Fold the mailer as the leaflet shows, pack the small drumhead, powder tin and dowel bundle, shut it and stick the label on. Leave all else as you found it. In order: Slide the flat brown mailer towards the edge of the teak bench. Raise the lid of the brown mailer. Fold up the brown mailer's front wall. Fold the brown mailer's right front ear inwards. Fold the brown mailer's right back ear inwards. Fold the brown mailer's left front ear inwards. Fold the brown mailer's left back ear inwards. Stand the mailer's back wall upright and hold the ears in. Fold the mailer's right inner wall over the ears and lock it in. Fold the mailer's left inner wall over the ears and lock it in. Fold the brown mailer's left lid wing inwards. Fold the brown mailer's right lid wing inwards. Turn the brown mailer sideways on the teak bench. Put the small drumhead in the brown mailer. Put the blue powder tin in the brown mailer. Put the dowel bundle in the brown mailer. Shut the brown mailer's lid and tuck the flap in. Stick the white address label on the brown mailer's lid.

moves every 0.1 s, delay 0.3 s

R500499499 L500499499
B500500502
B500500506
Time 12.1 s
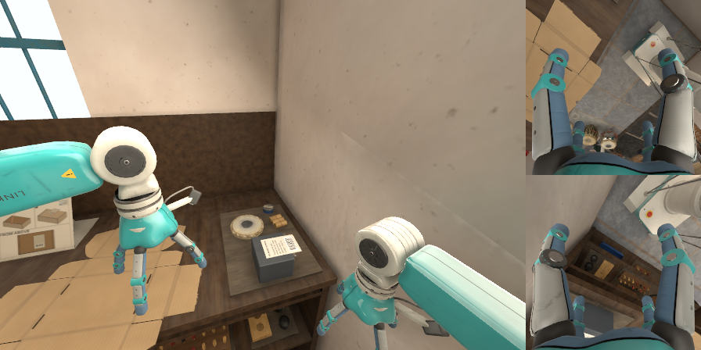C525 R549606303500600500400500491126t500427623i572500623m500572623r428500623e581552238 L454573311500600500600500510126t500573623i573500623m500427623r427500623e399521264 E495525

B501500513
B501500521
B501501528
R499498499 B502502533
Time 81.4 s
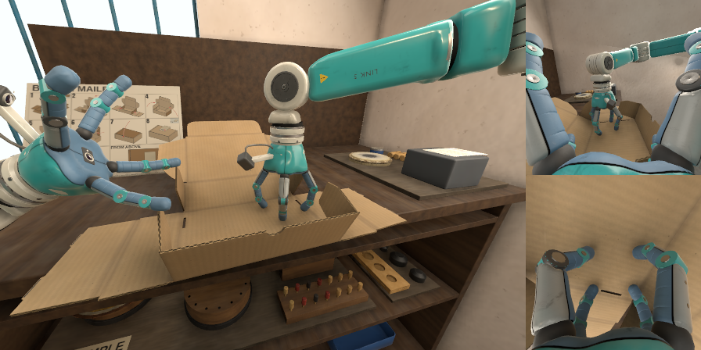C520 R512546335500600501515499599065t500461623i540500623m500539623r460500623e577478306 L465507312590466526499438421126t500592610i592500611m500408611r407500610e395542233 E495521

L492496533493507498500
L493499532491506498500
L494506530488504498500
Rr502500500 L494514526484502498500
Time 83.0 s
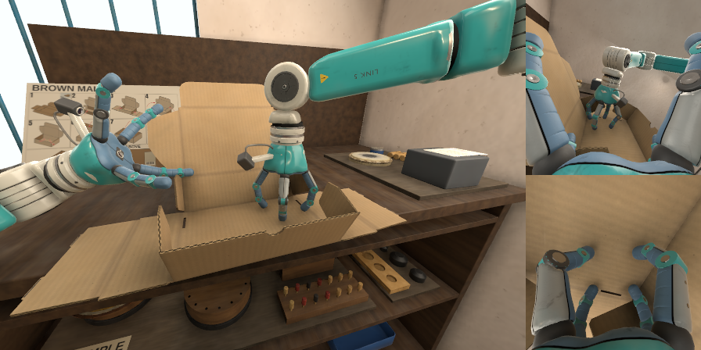C520 R512546335500600500515500599065t500460623i539500623m500539623r460500623e577478306 L464510322590467528488419443126t500592610i592500611m500409611r407500610e395541238 E495521

Ri512500501m500501500 L504511490508498503500m500496497e507507488
Ri512500501m500502500 L503510493507500502500e506505492
Rm500503500 L501508497502500501500m500493494e503503495
Rm500504500 Lm500493494e501502497
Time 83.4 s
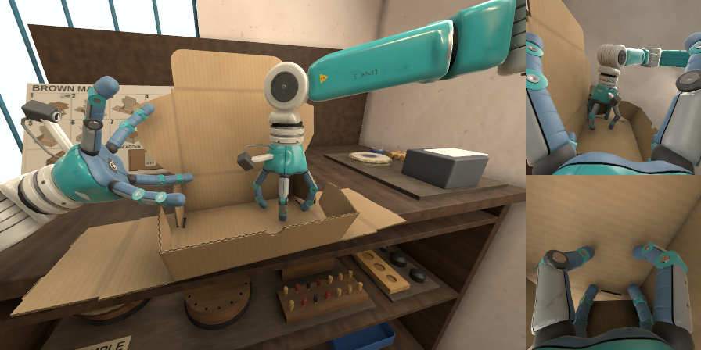C520 R512546335500600501515499599064t500460623i540500623m500537623r461500623e577478306 L467512315588466534496425434126t500592610i592500611m500411613r407500610e397544230 E495521

Rm500505500 Lm500492493r496500497
Lr495500496
Ri510500501m500505500 L500508501498500501500t500496503i495500503m500500499r501500500
Rm500506500 L499511501499500502500t500496504i495500504m500502501
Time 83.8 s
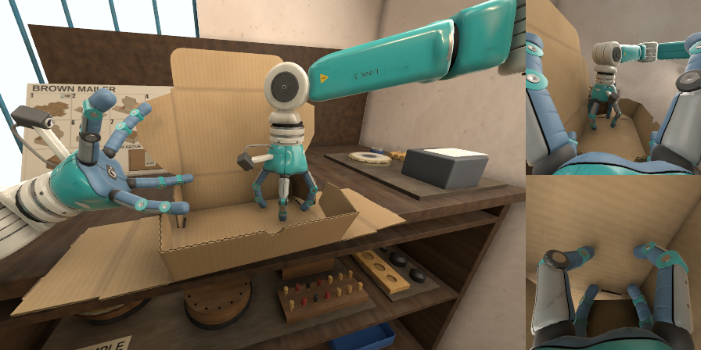C520 R512546335500600501515499599063t500460623i541500623m500537623r461500623e577478306 L468513314588465532497429430126t500592610i592500611m500411613r411500613e398545230 E495521

L498512501t500496504i495500504m500503502r502500501
Ri509500501 Lt500496503r499500499
Rm500506500r501500501 Lt500495503i491500505m500505502r504500502
Rm500506499r501500500 Lt500498502i499500501m500495497r494500497
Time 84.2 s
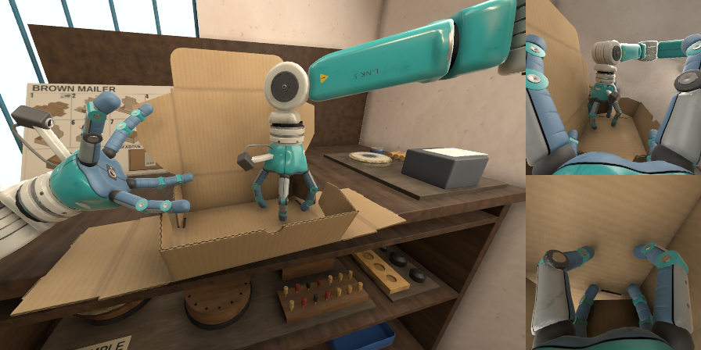C520 R512546335500600501515499599064t500460623i541500623m500538623r461500623e577478306 L468514314589466532498429429126t500589612i589500613m500415615r416500616e397545230 E495521

Rm500506499 Lm500491495r491500495
Lt500501499m500488493r489500493
Rt500499500i508500501m500507499 Lt500500499i501500499m500488492r489500493
Lm500488492r489500493
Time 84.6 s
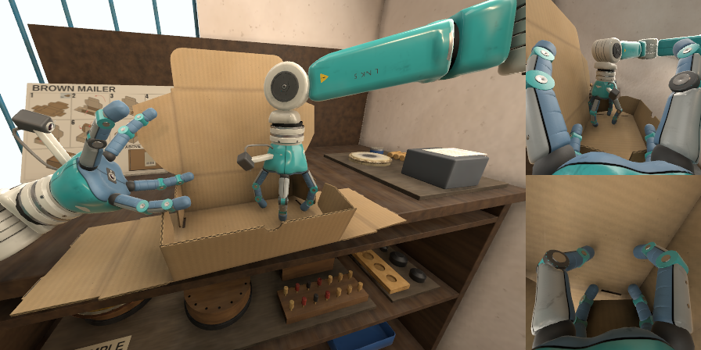C520 R512546335500600501515499599065t500460623i541500623m500539623r461500623e577478306 L467515314589467532499429429126t500585616i584500616m500423620r421500619e397545230 E495521

L500508501498501503500t500495503i493500504m500500501r501500500
L500511502498501507500t500496503i494500504m500502501r503500502
Ri507500501m500507500r501500501 L500512502498500507500
L500509500498500504500t500497503i497500502m500498499
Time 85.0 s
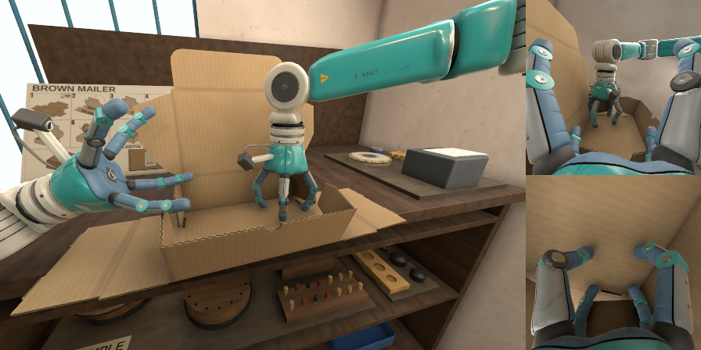C520 R512546335500600501515499599065t500460623i541500623m500539623r460500623e577478306 L467514314589467532499429429126t500585615i585500615m500419618r418500618e397544230 E495521

L500508500t500497502
Rt500499501m500507500 Lm500492497r494500497
Ri506500501 Lm500491496
L500507500497500500500m500491495r492500496
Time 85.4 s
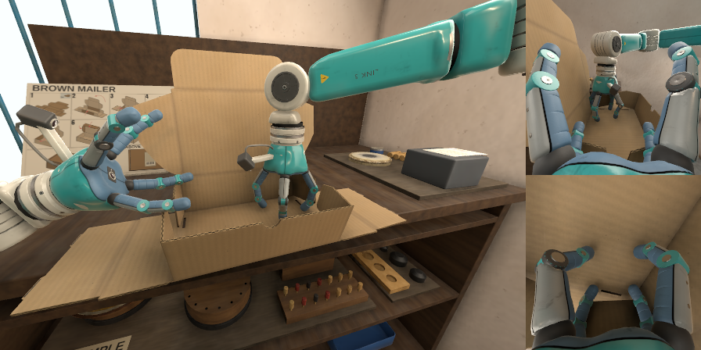C520 R512546335500600501515499599065t500460623i541500623m500539623r460500623e577478306 L467516314591474531504430429126t500580619i579500619m500427622r426500622e394542231 E495521

Lm500490495r492500496
Lm500489494r493500496
Ri505500501 Lt500498501i499500500m500492496r497500498
Rr500500501 L501508501497500502500t500494503i495500503m500501500r505500502
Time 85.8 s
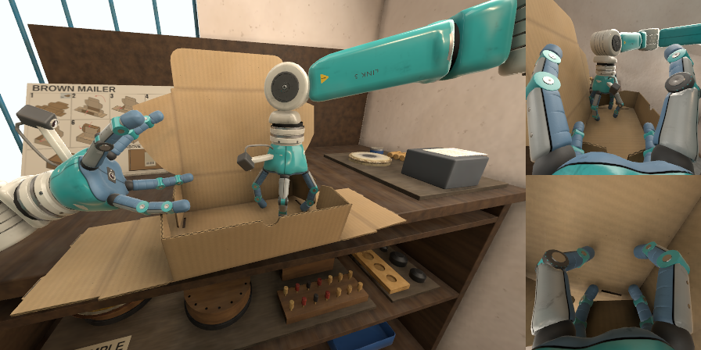C520 R512546335500600501515499599065t500461623i541500623m500540623r461500623e577478306 L468516314591474531504430429126t500578620i579500620m500427622r424500621e394542231 E495521

Ri504500502r500500502 L502510502497500506500m500502501
L501510502498501507500t500496502i496500502r503500502
Ri503500502 L500508501t500501500m500499500r504500502
Rt500497501 Lt500495502i489500504m500508502r512500504
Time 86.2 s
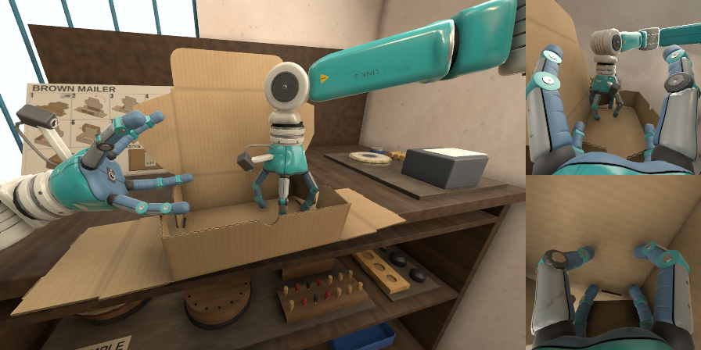C520 R512546334500600501515499599065t500461623i542500623m500540623r461500623e577478306 L468517314592476532506430429126t500575622i576500621m500430624r425500622e392541232 E495521

Rr499500501 Lt500486504i476500506m500520503r525500505
Rt500497501i502500501m500506499 Lt500499500i501500500m500491497r496500499
Rm500506499 Li508500497m500482494r487500496
Ri502500501 Lt500507498m500476492r482500494
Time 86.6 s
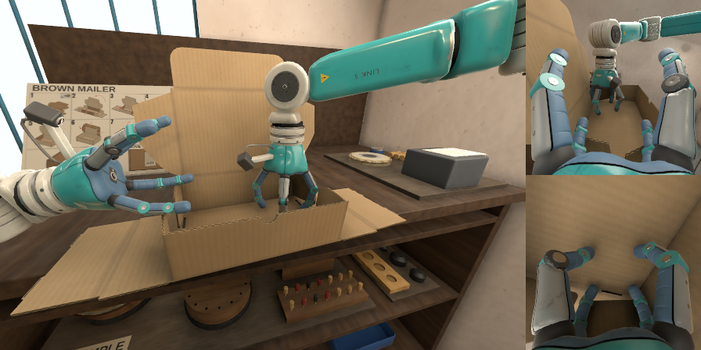C520 R512546334500600501515499599065t500461623i541500623m500540623r461500623e577478306 L468518315593481531509430429117t500570624i568500624m500440627r435500626e391540233 E495521

Rr499500502 Li505500498m500478492r485500494
Rt500497501 Lm500480492r486500494
Ri501500501m500505500 Lm500482491r487500494
Lm500484491r488500494
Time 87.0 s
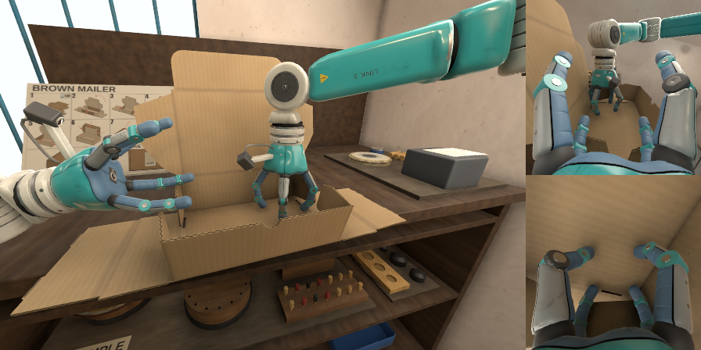C520 R512546335500600500515500599066t500461623i541500623m500540623r461500623e577478306 L468517314593481531509430429122t500571623i571500624m500436626r434500625e391540233 E495521

Lr488500494
Rt500496500i500500501 Lm500484492
Rr498500501
L500510501r489500495
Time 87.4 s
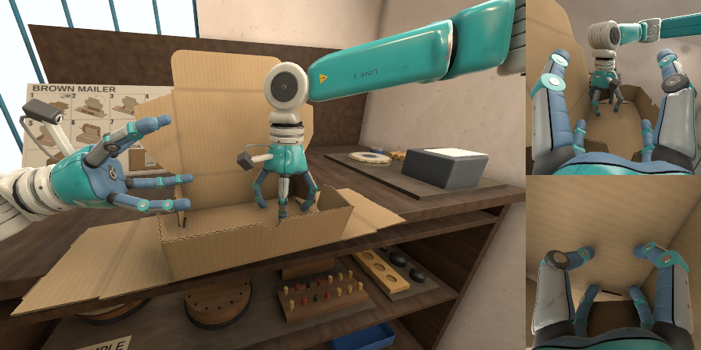C520 R512546335500600500515500599066t500461624i541500623m500540623r461500623e576478306 L468517315593481531509430429126t500572623i572500623m500430624r430500624e391540233 E495521

hold
Ri499500501 Lr489500495
Rm500504501 Lr490500495
Lm500488493r491500495
Rt500498501 Lr492500495
hold
Lm500487493
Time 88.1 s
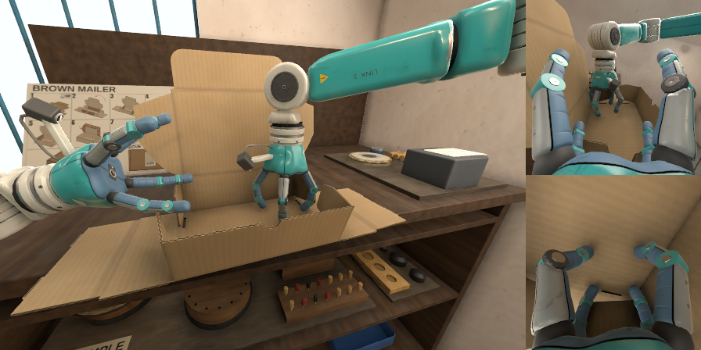C520 R512546335500600501515499599067t500460623i541500623m500540623r460500623e577478306 L468517315593481530509430429126t500572623i572500623m500427623r426500623e390540233 E495521

Ri498500501
Rt500498500
Rm500503500
Rt500499500
Lr488500494
Ri497500500m500503500
hold
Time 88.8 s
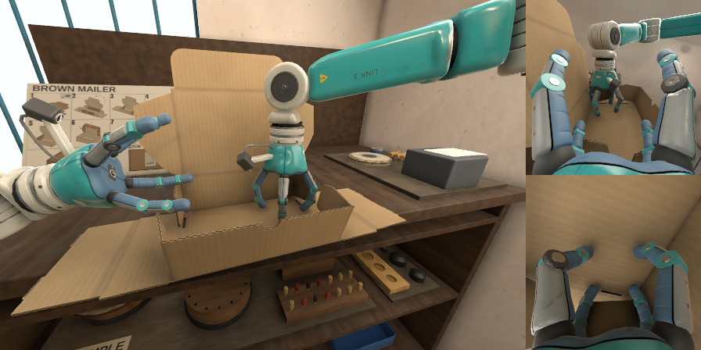C520 R512546335500600501515499599067t500459623i541500623m500540624r460500623e577478306 L468517315593481530509430429126t500572623i572500623m500428623r429500624e390540233 E495521

hold
hold
Rm500502500 Lr488500494
Rt500500501
Lm500486493
Ri496500501
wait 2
Rt500501500
Ri496500500m500502499 L500511501498499500500t500495500i495500500m500499498r500500498
L501513501498498502500m500504500r504500500
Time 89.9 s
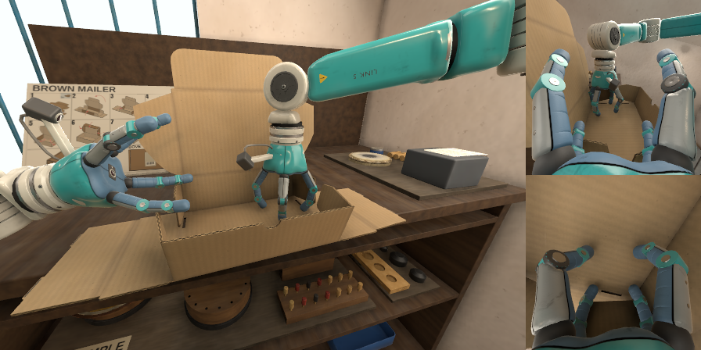C520 R512546335500600500515500599067t500460624i540500623m500540623r460500623e576478306 L468517315593481530509430429126t500572623i572500623m500427623r428500623e390540233 E495521

L502515501498497503500t500496500i496500500m500504500r503500500
Rm500503500 L503516500497497504500t500499500i499500500m500498499
Ri495500500 L503516499497497504500t500490502i483500503m500511501r511500501
Rm500504500 Lt500476502i463500501m500529499r530500498
Lt500465499i449500494m500543492r543500491
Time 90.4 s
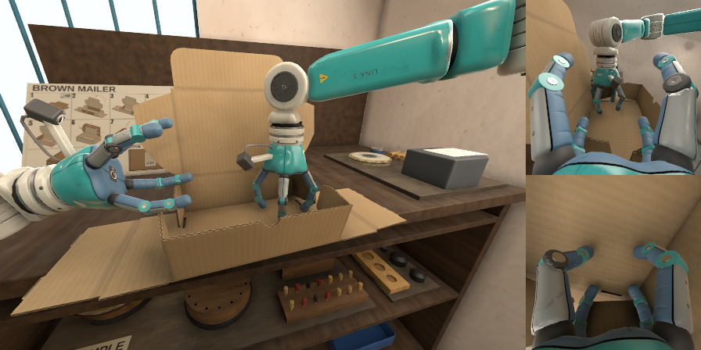C520 R512546335500600501515499599065t500460623i540500623m500538623r460500623e577478306 L468518315593483533513431429115t500567623i567500623m500438625r439500626e390539233 E495521

R501513501m500505500 Lt500509498i514500497m500478496r477500496
Rm500502500 Lm500463497r458500496
Rm500499500 Lm500463498r452500495
Rm500498500 Lm500478495r460500489
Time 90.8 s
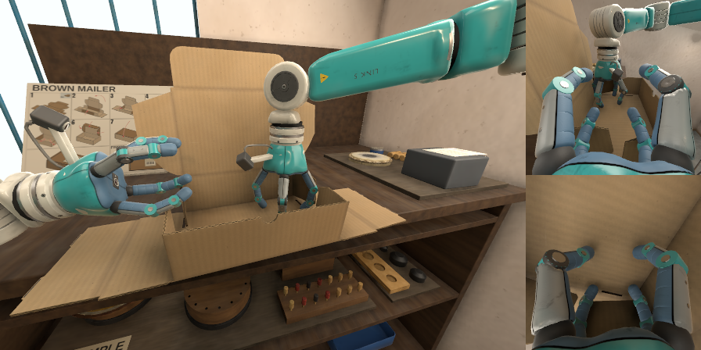C520 R512546334500600501515499599066t500460623i540500623m500540623r460500623e577478306 L469521314593488535517430431061t500543626i534500625m500469625r470500625e389539231 E495521

Ri497500501r501500502 Lm500487496r462500487
Ri498500501m500497500 Lm500497499r462500485
Lm500503501r461500484
L502508497r460500482
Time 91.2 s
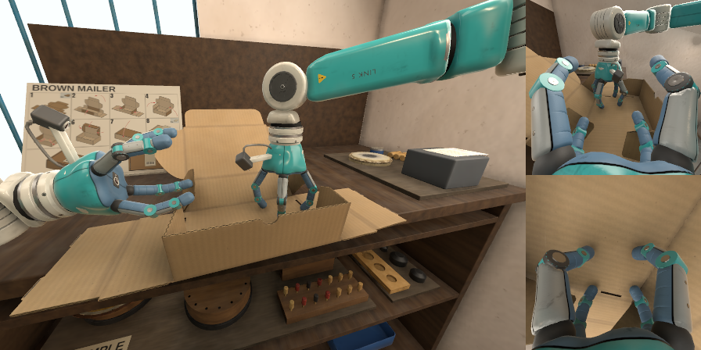C520 R512546334500600500515500599068t500460623i539500623m500542623r459500623e576478306 L469520315592487536517429431115t500564624i563500624m500435623r451500627e389539232 E495521

Rm500500501r502500501 L502506497t500506500i506500500m500498501r454500478
Ri499500501m500501500 L501502496t500512497i514500496m500488497r446500468
Rm500501500r502500501 L499498496t500519492i521500491m500479491r442500456
L499496496t500525484i525500485m500475485r448500445
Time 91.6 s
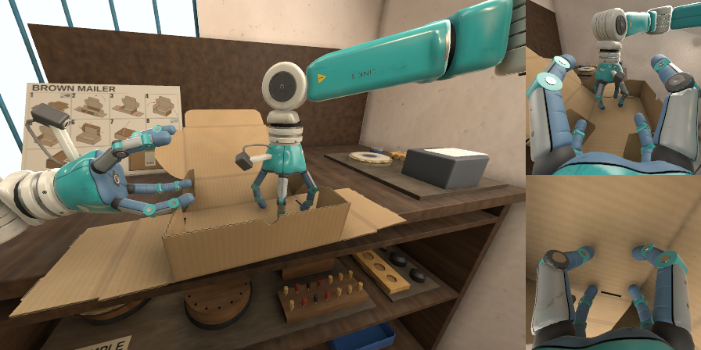C520 R512546334500600500515500599066t500460623i539500623m500539623r459500623e576478306 L469520316592486537517429431118t500565623i565500623m500434623r445500626e389539232 E495521

Ri500500501r503500501 L499494497t500524483i524500483m500476483r462500445
L498493497
L496487498r486500474
L495482500r498500497
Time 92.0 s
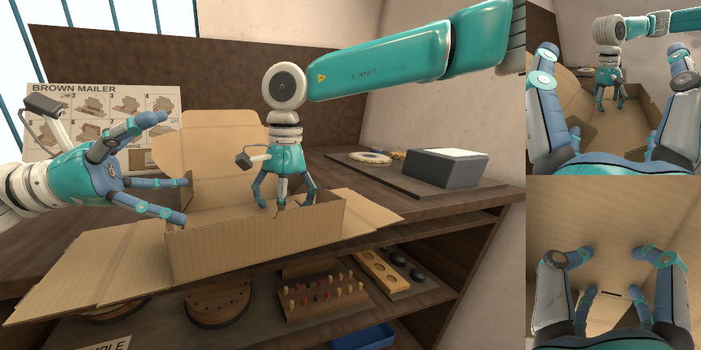C520 R512546334500600500515500599066t500460623i538500623m500539623r459500623e576478306 L468515315592487536516429432126t500590612i589500613m500410613r401500606e386536233 E495521

Ri501500501 L495482507500502498500r502500502
Rr504500501 L493484519499505494500r503500504
L492485527499508490500
L492485528499510489500
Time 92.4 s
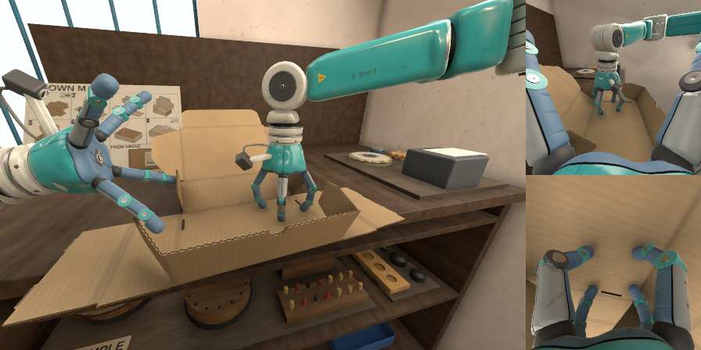C520 R512546334500600500515500599066t500460623i538500623m500539623r459500623e576478306 L466510314593487535516429431126t500600604i598500607m500399603r395500599e383534234 E495521

Rt500501499i502500501 L492485528499510489500
L492485529498509489500
Ri502500502 L494488523498507492500
Ri502500502r504500502 L497494512
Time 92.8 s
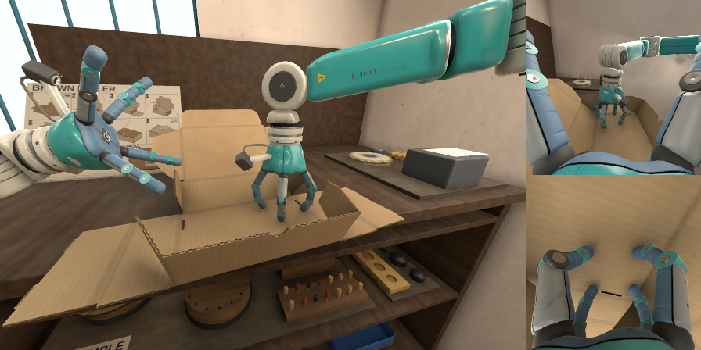C520 R512546334500600500515500599066t500460623i539500623m500540623r459500623e576478306 L463503324594475524498427432126t500600604i598500607m500399603r398500603e392535246 E495521

Rt500499501r505500502 L499499503500501499500
Ri503500502
hold
Rr504500501 L501500491505497503500
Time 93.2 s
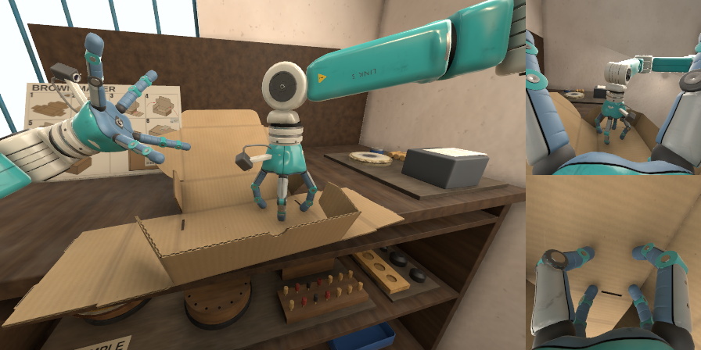C520 R512546334500600500515500599065t500461622i539500623m500540623r460500623e576478306 L460499331593466517485427433126t500600604i598500607m500399603r398500603e396533253 E495521

L501498470513494508500
L500496455519492511500e476505464
L500495450522492512500
L500495451522492512500
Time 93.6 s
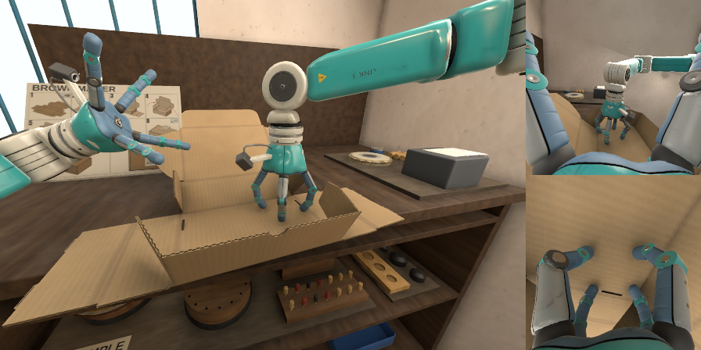C520 R512546334500600500515500599066t500460623i539500623m500540623r460500623e576478306 L461499327593468517489431429126t500600604i598500607m500399603r398500603e393534248 E495521

L501495451522492512500
L501503460518494510500
L501515475512496506500
Ri503500501 L501526490506498503500
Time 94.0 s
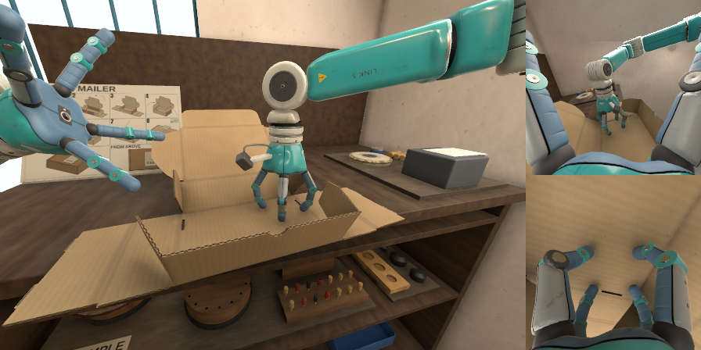C520 R512546334500600500515500599066t500460623i539500623m500540623r460500623e576478306 L461497305596479521510456411126t500600604i598500607m500399603r398500603e383535231 E495521

Rr504500500 L501531499
Rt500501499 L504525509
L510511519
Ri504500502 L515500524
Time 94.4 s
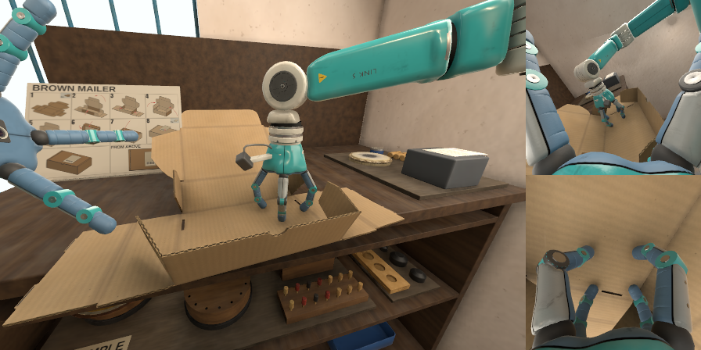C520 R512546334500600500515500599066t500460623i539500623m500540623r460500623e576478306 L462505296596485523518472406126t500600604i598500607m500399603r398500603e385539220 E495521

L520497522
L524498516
Rt500499500 L528500510
Rr505500501 L528503502r501500501
